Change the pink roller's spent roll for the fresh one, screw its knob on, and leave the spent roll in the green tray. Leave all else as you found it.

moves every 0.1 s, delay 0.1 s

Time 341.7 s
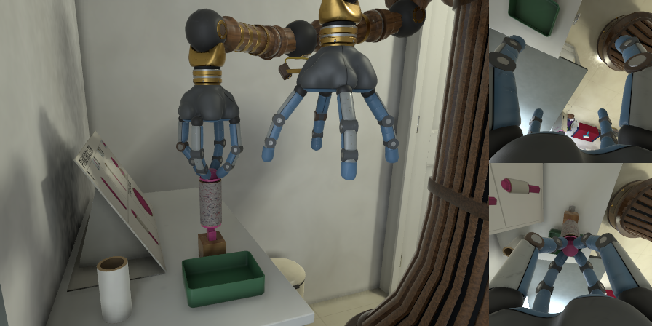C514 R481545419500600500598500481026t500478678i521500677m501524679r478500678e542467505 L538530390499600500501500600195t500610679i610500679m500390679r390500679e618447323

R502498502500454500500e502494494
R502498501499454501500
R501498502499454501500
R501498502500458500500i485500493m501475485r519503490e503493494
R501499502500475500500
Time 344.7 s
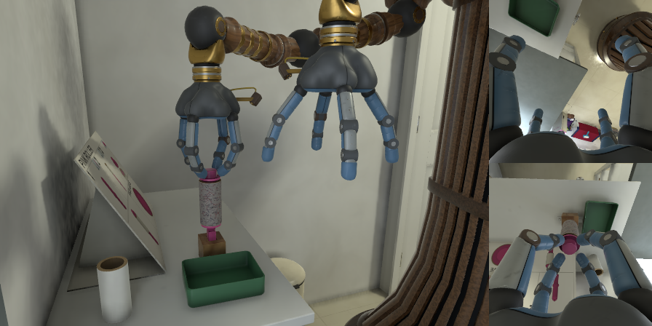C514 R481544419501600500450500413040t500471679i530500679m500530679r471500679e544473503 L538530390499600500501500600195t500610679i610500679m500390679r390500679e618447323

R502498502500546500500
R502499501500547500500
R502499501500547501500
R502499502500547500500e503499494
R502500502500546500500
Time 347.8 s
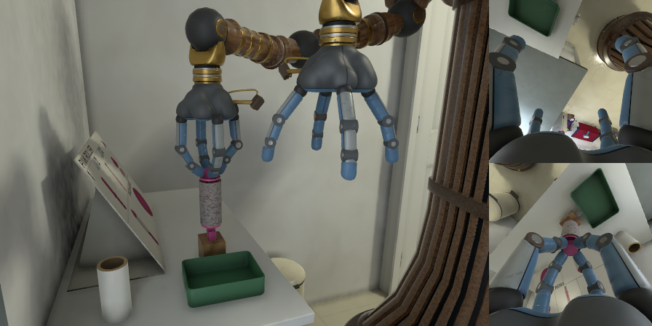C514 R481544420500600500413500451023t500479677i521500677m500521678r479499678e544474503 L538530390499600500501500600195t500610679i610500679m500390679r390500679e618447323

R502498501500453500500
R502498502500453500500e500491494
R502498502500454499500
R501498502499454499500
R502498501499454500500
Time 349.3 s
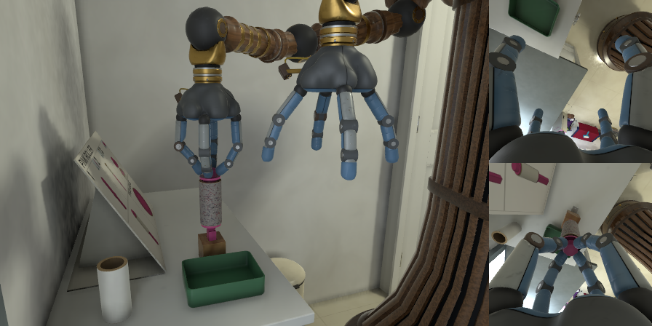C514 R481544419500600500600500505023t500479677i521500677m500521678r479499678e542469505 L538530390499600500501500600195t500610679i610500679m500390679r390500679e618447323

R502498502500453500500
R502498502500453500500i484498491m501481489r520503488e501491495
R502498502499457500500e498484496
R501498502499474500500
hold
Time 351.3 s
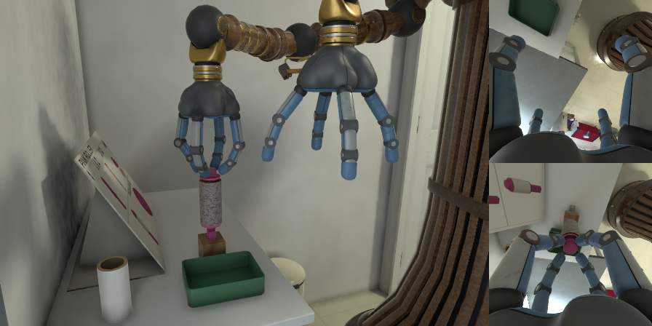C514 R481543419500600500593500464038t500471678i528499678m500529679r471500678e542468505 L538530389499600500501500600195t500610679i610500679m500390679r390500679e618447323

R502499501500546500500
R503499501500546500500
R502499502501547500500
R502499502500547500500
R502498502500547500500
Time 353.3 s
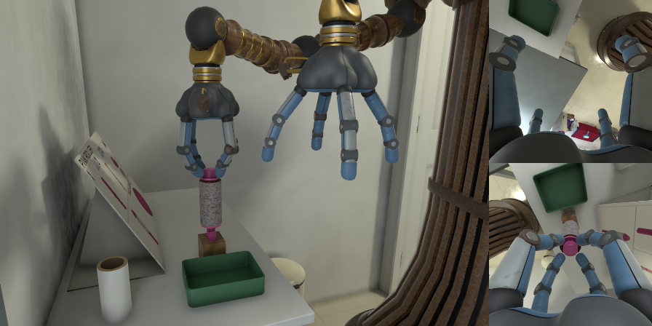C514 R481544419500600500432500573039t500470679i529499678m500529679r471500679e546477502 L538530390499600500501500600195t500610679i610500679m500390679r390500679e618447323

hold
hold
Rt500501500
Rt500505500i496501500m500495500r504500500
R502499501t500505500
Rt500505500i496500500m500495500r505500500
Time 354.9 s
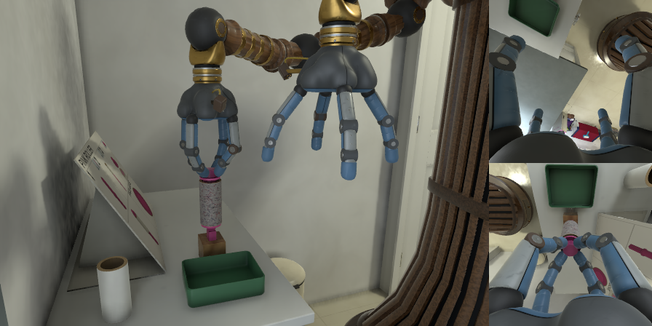C514 R481544419500600500408500538024t500479678i521500677m500522678r478500678e546476502 L537530390499600500501500600195t500610679i610500679m500390679r390500679e618447323

R502498502500453500500t500513493i483500491
R501498502499454500500
R502498502499454500500
R502498502500453500500
R502498501500453500500
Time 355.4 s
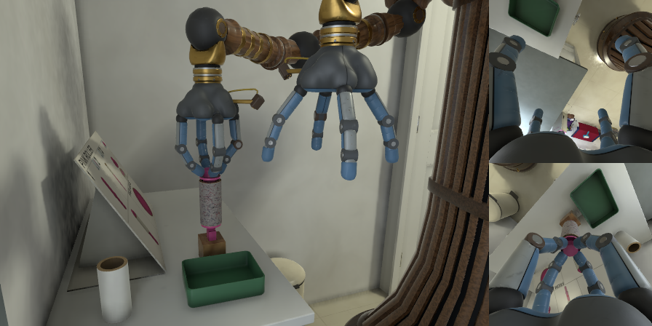C514 R481544420500600500413500451023t500479678i521500677m500522678r478500677e544474504 L538530390499600500501500600195t500610679i610500679m500390679r390500679e618447323

R502498501500454500500e500489493
R502498502500454500500
R501498502500454500500
R501498502500454500500
R502498502500453500500
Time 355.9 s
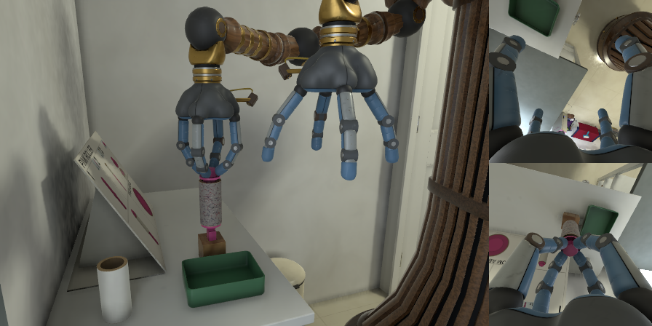C514 R481544419500600501483501401023t500479678i521500677m500522678r478499677e544472504 L538530390499600500501500600195t500610679i610500679m500390679r390500679e618447323

R502498502499453500500
R502498501499454500500e500492495
R502498501500454500500
R502498502500454500500
R502498501500453500500
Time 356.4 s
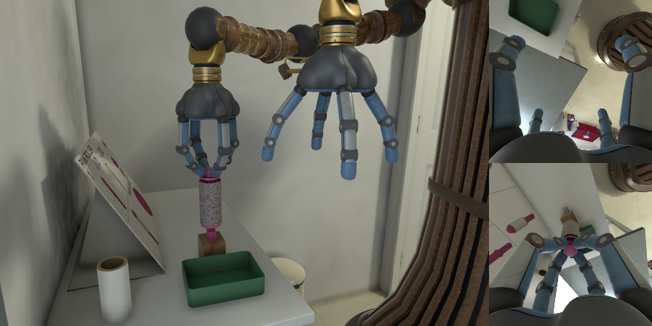C514 R481544419500600501567500425023t500479678i521500677m500522678r478499677e543470504 L537530390499600500501500600195t500610679i610500679m500390679r390500679e618447323

R502498502500453500500
R503498502499454500500
R502498502499454500500e500494496
R502498502500453500500
R501498501500454500500
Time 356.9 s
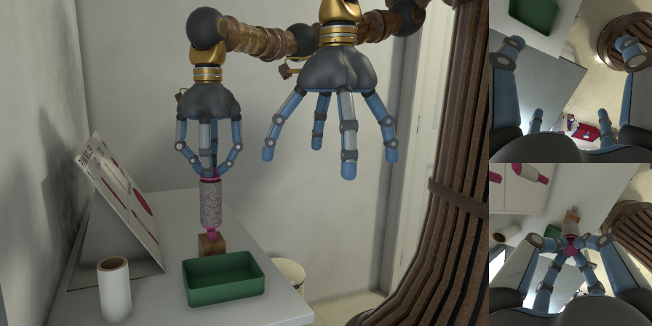C514 R481544420500600501600500506023t500479678i521500677m500522678r478499677e542468505 L537530390499600500501500600195t500610679i610500679m500390679r390500679e618447323

R502498501499454500500
R503498501499453500500e498488497
R502499503500457500500e498482496
R500494503500474500500
R501491502
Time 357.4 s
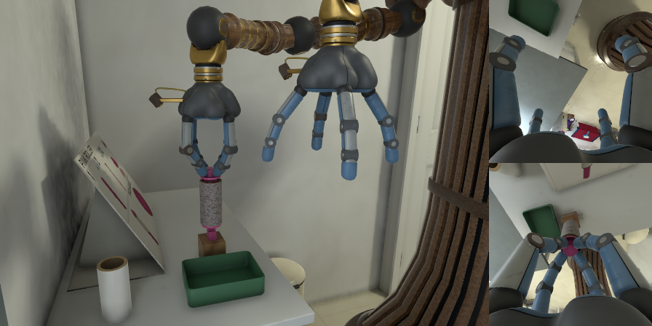C514 R481544419500600501563500578023t500479678i521500677m500522678r479500677e540464506 L538530390499600500501500600195t500610679i610500679m500390679r390500679e618447323

R502487502499499500500
R502483502t500509495i490499495m500487493r512501493
R502485502
R502489502
Ri490500495m499487493r512501494
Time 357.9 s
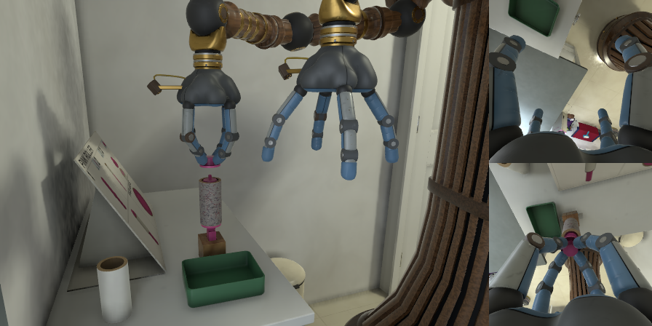C514 R481537420500600500560501580024t500479678i521499677m501522678r478500677e539461508 L538530390499600500501500600195t500610679i610500679m500390679r390500679e618447323

hold
hold
hold
R501491504 L498499503500508501500t500497500i497500500m500503500r503500500
R499485509500501502500 L495499505499517502500t500492500i491500500m500509500r509500500
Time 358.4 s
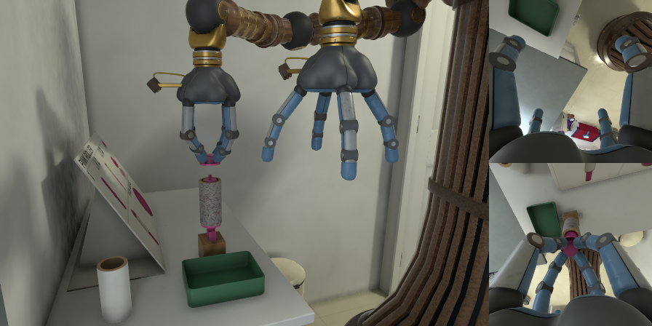C514 R481536420500600500560500580024t500479678i521500677m501522678r478500677e539460508 L537530390499600500502500600195t500610679i610500679m500390679r390500679e618447323

R493485522498503506500e488495530 L492500507499526502500t500488500i488500500m500512500r512500500
R488489535496505509500e483499550 L489500509499533503500t500490500i489500500m500511500r511500500
R484490544494507510500t500511495i488500494m498484492r514499493e484503560 L486500510498538503500t500492500i489500500m500511500r511500500e488496505
R482492549493507511500t500510495i489501495m498486493r513499494e489507564 L485500511497542504500t500495500i489500500m500511500r511500500e485494505
R480494553492507512500i489501494m498485492r513500493e493508566 L484500510496546504500t500495500i489500500m500511500r511500500e484494504
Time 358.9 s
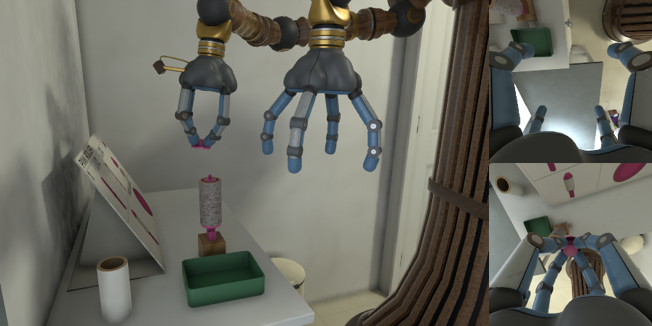C514 R474529435484599494566515574023t500479678i521500677m500522678r478500677e532459530 L531530393494600500559503581168t500595679i593500679m500407679r407500679e613446324

R480495554492508513500t500509495i490500495m499486493r513500494 L484501510495548504500t500494500i489500500m500511500r511500500e483494505
R480494554492508513500 L484501511495548504500t500492500i489500500m500511500r511500500e483495505
R481494553491507512500 L484500511494548504500t500492500i488500500m500512500r512500500
R482495550491506511500 L483500510494549504500t500491500i488500500m500512500r512500500e483491507
R486497538494505509500t500510495i489500495r514500493 L483501511493549504500t500491500i488500500m500512500r512500500e482490508
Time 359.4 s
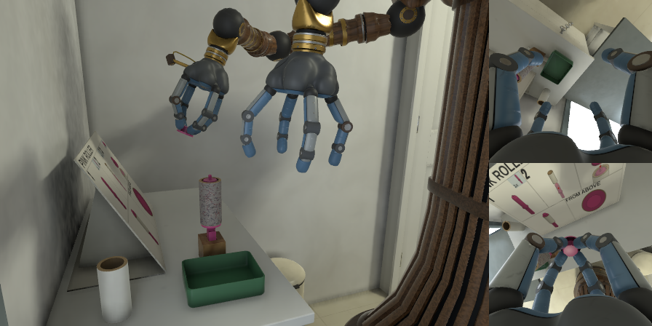C514 R461526464460590482568543559024t500479678i521500677m500522678r478500678e532464569 L521531399487599499599513501139t500584679i575500679m500425679r425500679e604442327

R491497525496504506500t500509495i490500495r513500493 L483500511492548504500t500491500i488500500m500512500r512500500e481491509
R497498512 L483500510491548504500t500491500i488500500m500512500r512500500e482490509
L484501510490548504500t500491500i488500500m500512500r512500500e481489510
L483500511489549504500t500489500i488500500m500512500r512500500e480490511
L482500512488550505500t500488500i494500500m500506500r506500500e480488512
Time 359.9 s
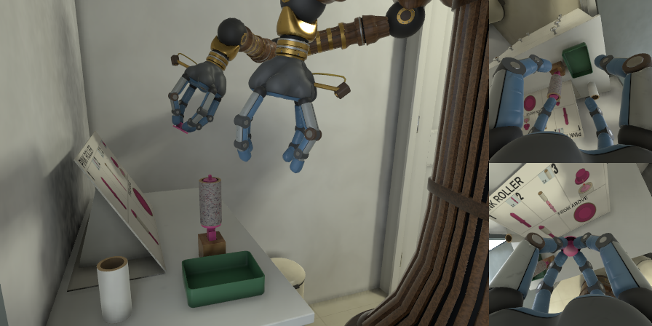C514 R457525473452585480567550554024t500479678i521500677m500522678r478500678e535467582 L510532404479598499557511419107t500569679i557500679m500443679r443500679e596435332

L483502513487550504500t500488500i494500500m500506500r506500500e480488513
L483500512486549504500t500487500i496500500m500504500r504500500e480487514
L483499512485549504500t500498499i495500499m500505499r505500499e481486514
R501499501 L483500512485549504500t500490497i483500495m500517495r517500495e480486516
L482501512484549504500t500496500i499500500m500501500r501500500
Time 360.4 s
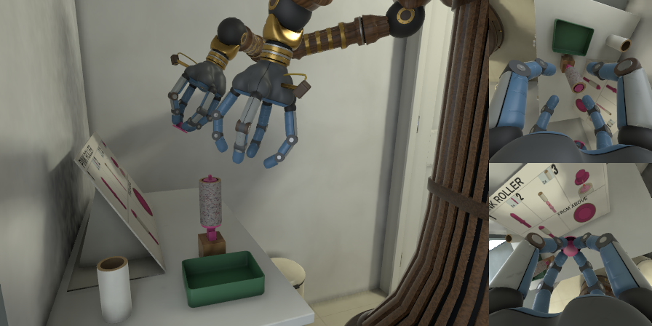C514 R457525473452586480568550554024t500479678i521500677m500522678r478500678e535467582 L499533410470595498465487407083t500554679i548500679m500452679r452500679e585427339

L482500511483549504500t500491498i491500497m500509497r509500497
L482500511482548503500t500500501i508500502m500492502r492500502e479486519
L483500512481548503500t500501501e478483522
L483501512480548504500e479484523
L484502512480548504500m500497501r497500501e481485523
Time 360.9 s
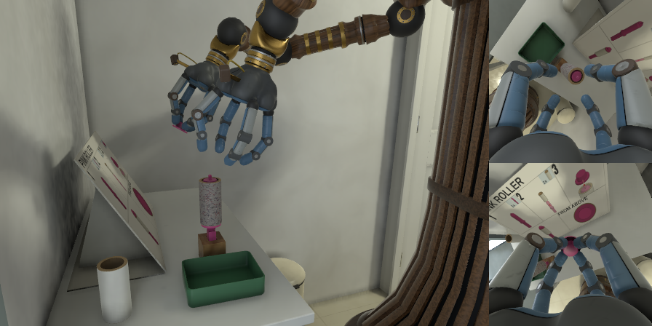C514 R457525473452586480568550554024t500479678i521500677m500522678r478500678e535467582 L488534416462593497409462481076t500548679i547500678m500453678r453500678e575417348

L486504510479546503500
L489508507479543503500
L494510505484534503500e488503511
L499509503490522502500e496514498
L501505501495511501500e498515496
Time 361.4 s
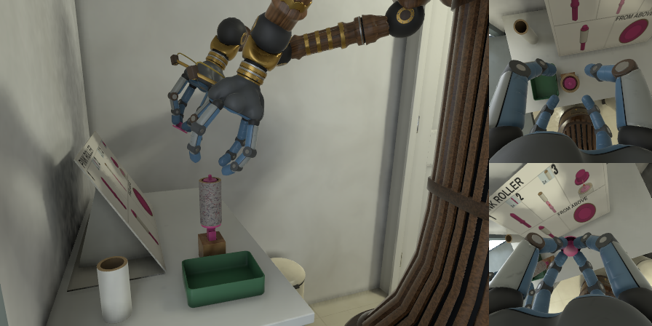C514 R457525473452586480568550554024t500479678i521500677m500522678r478500678e535467582 L482538420455589497429466561078t500549679i549500678m500451679r451500679e567411358

L502502500e498509499
Le497504502
hold
L501498502
hold
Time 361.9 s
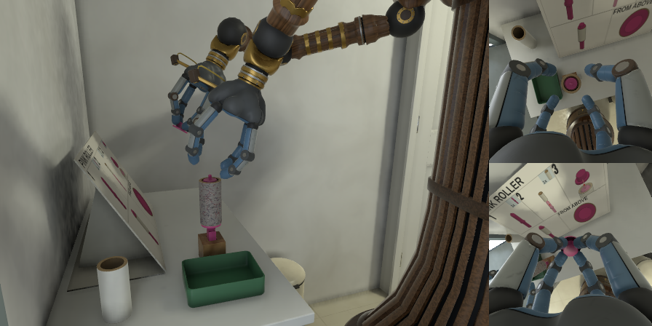C514 R457525473452586480568550554024t500479678i521500677m500522678r478500678e535467582 L482540420455589497433468566078t500549679i549500678m500451679r451500679e567414357

hold
R501499500 L502498502
hold
L502498502
hold
hold
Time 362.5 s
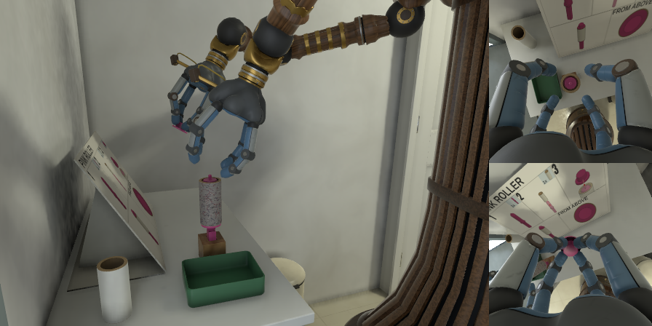C514 R457525472452586480568550554024t500479678i521500677m500522678r478500678e535467582 L482539420455589497432467566078t500549679i549500678m500451679r451500679e567414357

R501499501 L500504501
L500510501
L500517500
L500523500
L500525500
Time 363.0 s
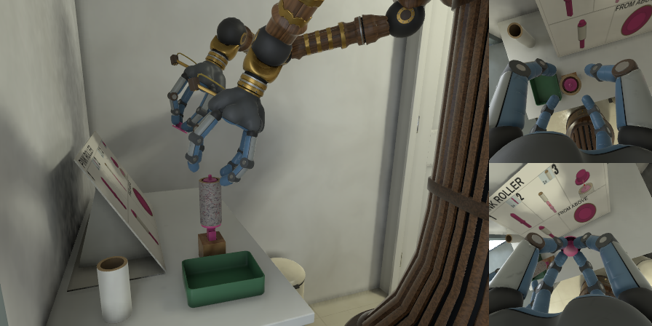C514 R457525472452586480568550554024t500479678i521500677m500522678r478500678e535467581 L481545420455589497432468566078t500549679i549500678m500451679r451500679e566418357

L501523501
L502516501
L502510501
L501504501
hold
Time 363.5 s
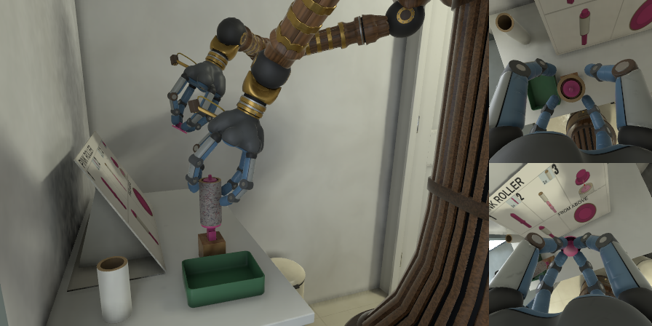C514 R457525472452586480568550554024t500479678i521500677m500522678r478500678e535467581 L481555420455589497432468566078t500549679i549500678m500451679r451500679e564427357

hold
Lt500497500i498500500m500503500r503500500
Lt500492500i493500500m500508500r508500500
Lt500488500i489500500m500512500r512500500
Lt500488500i489500500m500512500r512500500
Lt500490500i489500500m500511500r511500500
Lt500495500i496500500m500505500r505500500
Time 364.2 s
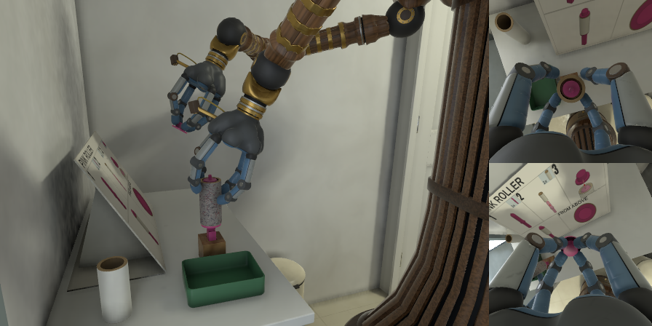C514 R457525472452586480568550554024t500479678i521500677m500522678r478500678e535467581 L481555420455589497432468566056t500537679i539500679m500462679r462500679e564428357

Lt500499500i495500500m500501500r501500500
Lt500497499i497500499m500504498r504500498
Lt500496498i496500498m500506497r506500497
hold
Lr505500498
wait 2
L502492501
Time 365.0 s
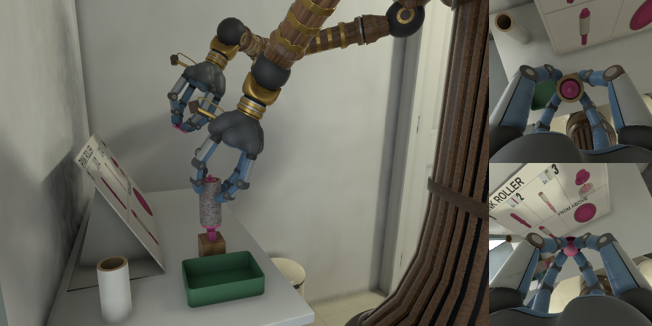C514 R457525472452586480568550554024t500479678i521500677m500522678r478500678e535467581 L481555420455589497432468566047t500533679i534500678m500466679r466500679e564428357

L502484501
L501472501
L501462501499500500500
Ri491499495m498486493 L501456501
L501454501e512481494
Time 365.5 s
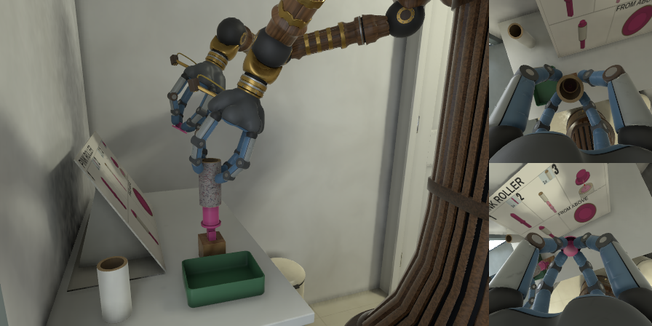C514 R457525472452586480568550554024t500479678i521500677m500522678r478500678e535467582 L481542420454589497433468566047t500533679i534500678m500466679r466500679e566418357

L501453500e514484492
L503456495500499500500e514480495
L506465480500496500500e521492484
L511478465500493499500e526501477
L513498458500492500500e523506479
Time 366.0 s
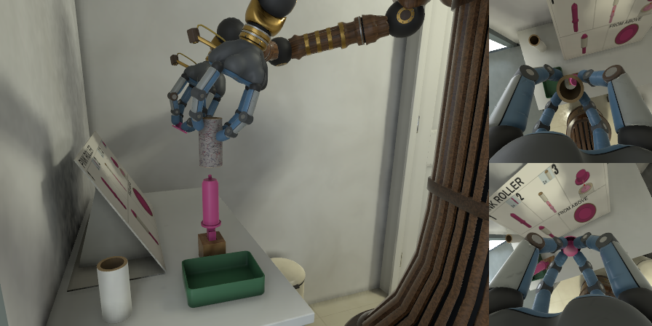C514 R457525473452586480568550554024t500479678i522500677m500522678r478500678e535467581 L483520414455589495430468564047t500533679i534500678m500466679r466500679e576407351

L513516460500492500500e515514483
L510532471500494500500e505525487
L506541483500496500500e496532492
L503543492e491535496
L502541497e490533499
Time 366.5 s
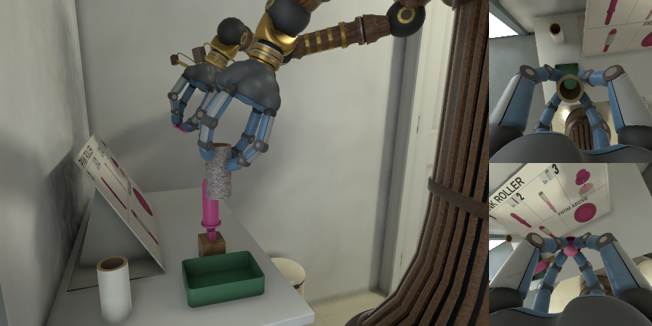C514 R457525472452586480568550554024t500479678i522500677m500522678r478500678e535467581 L488534397456589491423468555047t500533679i534500678m500466679r466500679e584416342

L503539499e490535500
L503538500e490535501
L502536500
L502534501
L502525502
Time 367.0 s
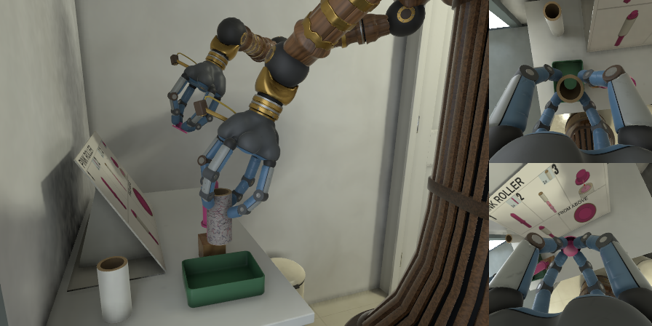C514 R457525472452586480567550554024t500479678i522500677m500522678r478500678e535467582 L488556396456589490423468555047t500533679i534500678m500466679r466500679e581433341

L501514502
L502506501
Lm499505499r505499499
hold
hold
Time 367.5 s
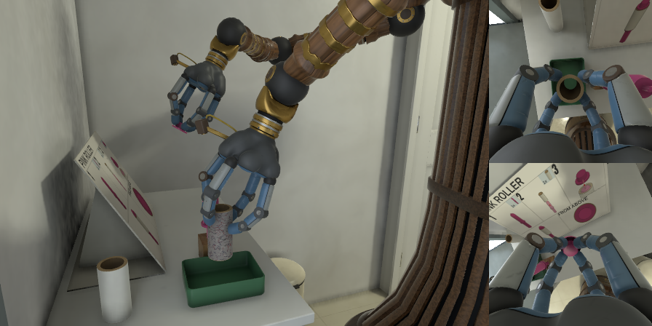C514 R457525472452586480568550554024t500479678i522500677m500522678r478500678e535467582 L488562396456589490423468555047t500532679i534500678m500466679r466500679e580440341

L501503501
L500510501
L501519501
Ri491500496 L501525501
L501525501
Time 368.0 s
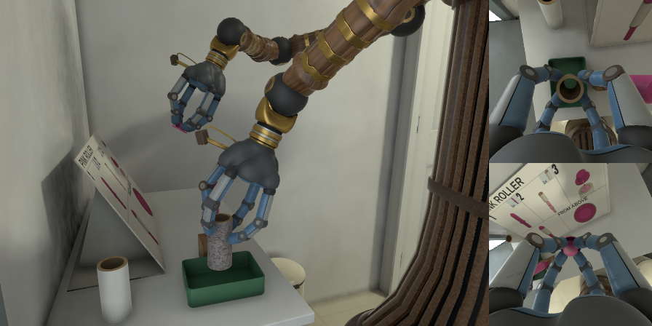C514 R457525472452586480568550554024t500479678i522500677m500522678r478500678e535467582 L488569396456589490423468555047t500532679i534500678m500466679r466500679e579444342

L502521501
L502513502
L501506501
hold
hold
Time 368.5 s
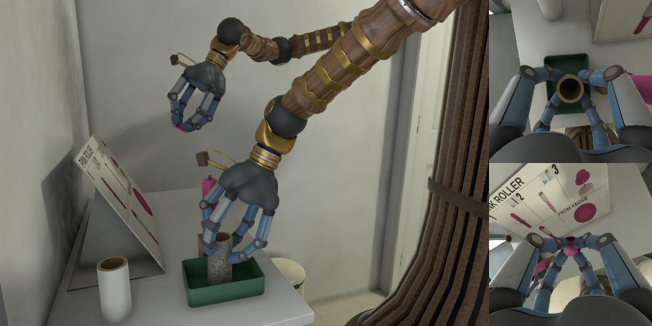C514 R457525472452586480568550554024t500479678i522500677m500522678r478500678e535467582 L488578396456589490423468555047t500532679i534500678m500466679r466500679e578452343

hold
L501500501t500499500i498500500m499503499r502500499
Lt500501500i499500500m500501500r501500500
Li501500500m500499500r499500500
L502498501t500501500i502500500m500498500r498500500
L501492501t500502500i503500500m500497500r497500500
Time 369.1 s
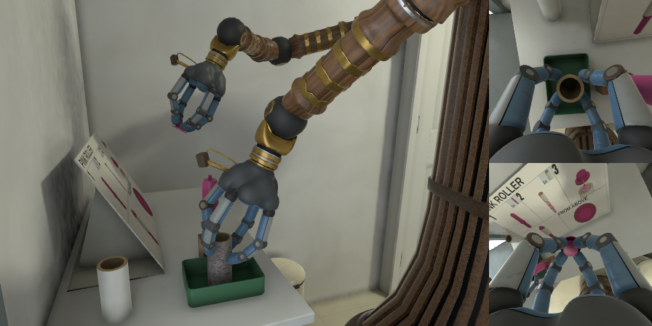C514 R457525472452586480568550554024t500479678i522500677m500522678r478500678e535467582 L488578396456589490423468555049t500534679i535500679m500465679r466500679e578452343

L501482501500499500500t500503500i503500500m500497500r497500500
L501468501500498500500t500509500i508500500m500492500r491500500
L500457500502496501500t500513500i513500500m500488500r487500500
L498452496507486502500i510500500
L495454490513474503500r494500500
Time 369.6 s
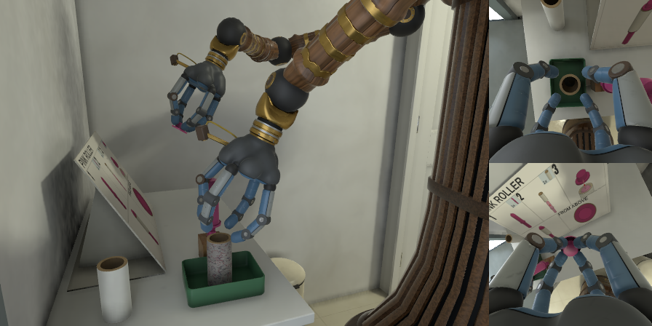C514 R457525472452586480568550554024t500479678i522500677m500522678r478500678e535467582 L488563395455589490420465549071t500545679i546500679m500455679r455500679e580443341

L492467486519463504500
L491482483523456505500
L490492482525453505500
L490497483525453505500
R501499502 L491498483524453505500
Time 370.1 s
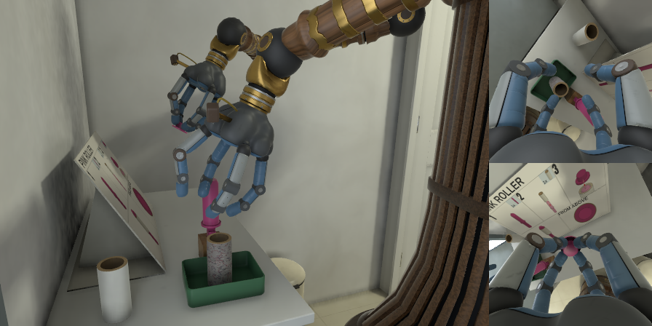C514 R457525472452586480568550554024t500479678i522500677m500522678r478500678e535467581 L483550386456589492417456466078t500549679i549500679m500451679r451500679e592450333

L491498484523453505500
L490498485523454505500e508539504
L490498485524454504500e506537506
L489498487524454504500e504537509
L488498489523454504500e501537513
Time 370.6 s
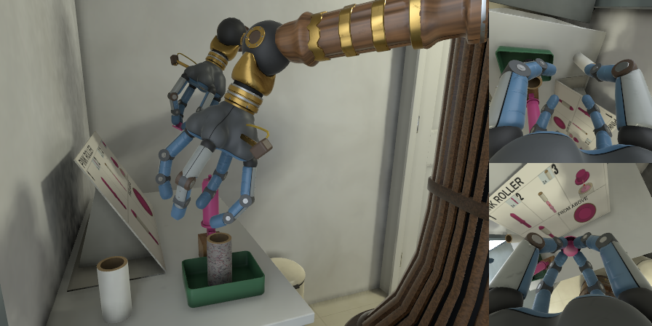C514 R457525473452586480567550554024t500479678i522500677m500522678r478500678e535467582 L477549377456589494485486402078t500549679i549500679m500451679r451500679e600472333

L487497491523453504500e497536516
L487497493524453504500e495533517
L486498495524454504500e492531519
L485498496523454504500e489529521
L484497498523453503500e486526523
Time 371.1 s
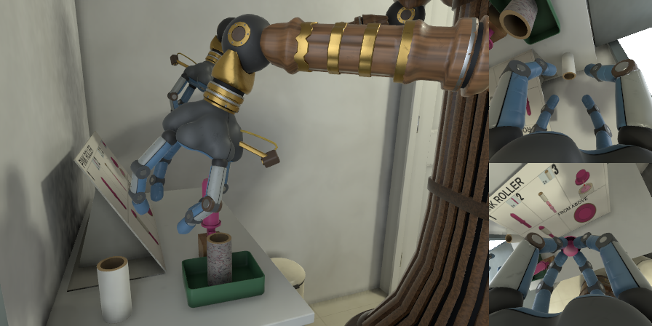C514 R457525472452586480568550554024t500479678i522500677m500522678r478500678e535467582 L469549373455589496566530432078t500549679i549500679m500451679r451500679e600491341

L483497499524453503500e484523524
L482497501524454504500e483521524
L482498502523454503500e482518525
L481497503524454503500e480515526
L481497504524453503500e479513526
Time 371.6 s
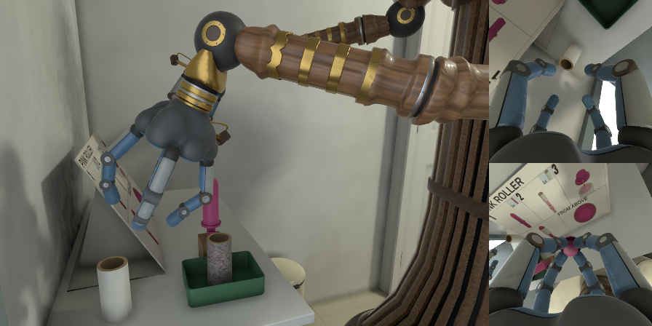C514 R457525472452586480568550554024t500479678i522500677m500522678r478500678e535467582 L458548372455589497586544526078t500549679i549500679m500451679r451500679e593503353

L482498505524453503500e479511526
L482499505524454502500e480509526
L483502504524454502500e481508526
L485505504523454502500e483508525
L487509504523454502500e486508524
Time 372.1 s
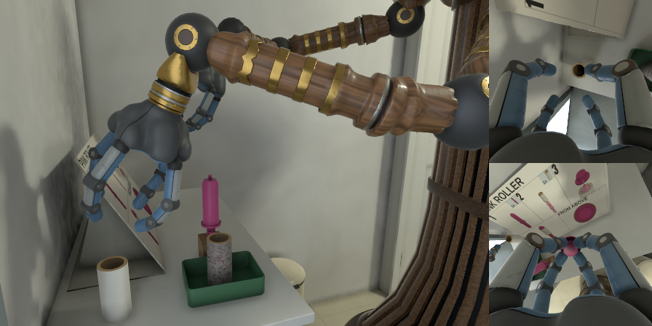C514 R457525472452586480568550554024t500479678i522500677m500522678r478500678e535467582 L448549373455589499525514596078t500549679i549500679m500451679r451500679e583509367

L489514504524454502500e489510524
L493521503523455502500e493512524
L497525502521458502500e497513523
L500521502516468502500e498511517
L501514501510480501500
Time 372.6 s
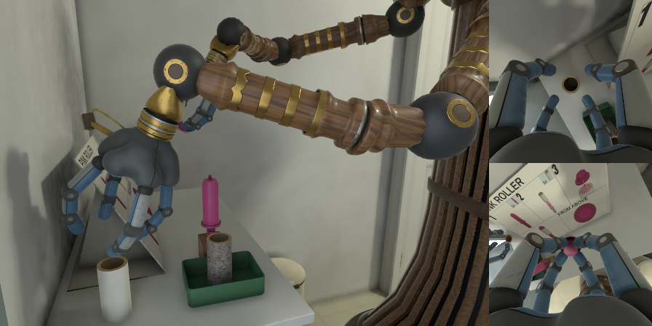C514 R457525472452586480568550554024t500479678i522500677m500522678r478500678e535467582 L444560374454589500446472579078t500549679i549500679m500451679r451500679e579516379

L501506501504490501500
hold
hold
hold
L501503500
